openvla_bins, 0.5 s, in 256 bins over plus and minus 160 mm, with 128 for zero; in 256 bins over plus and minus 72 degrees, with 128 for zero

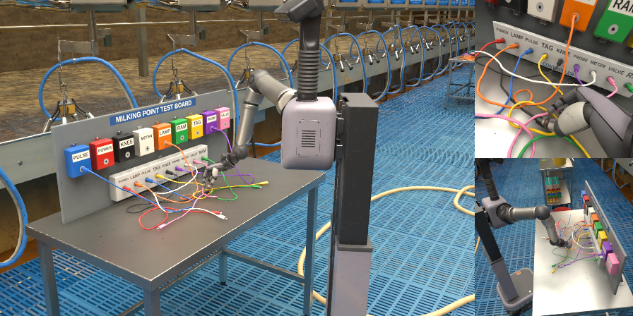R -127 113 1955, -35 93 -13, -75 -19 64, 3, tips 12 28 104, 13 51 105, 6 37 62, -9 34 55. Base. Camera 1530, 0 -95 -30

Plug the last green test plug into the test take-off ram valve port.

128 142 134 129 132 129 29 128 128 128 127 127 128 128 128 128 128 128 128 128 128 128
